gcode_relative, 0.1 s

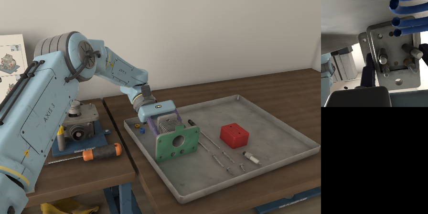R 433 -398 53, -89 -9 -44, 9 -100 1, 67. Base. Camera -201 -146 507, 81 -33 -48, -36 -93 3

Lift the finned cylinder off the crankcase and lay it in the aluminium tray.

G91 G1 X-0.4 Y1.9 Z5.2
